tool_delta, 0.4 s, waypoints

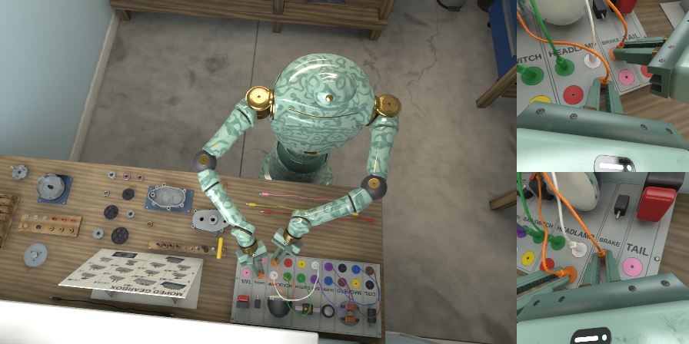R 11 1426 100, 29 71 -64, -91 0 -41, 11. L 79 1427 148, -41 71 -57, -81 0 58, 11. Base. Camera 1477, 0 94 34, 100 -1 0

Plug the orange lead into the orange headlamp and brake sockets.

R500499500500499500489 L500500500500500500489
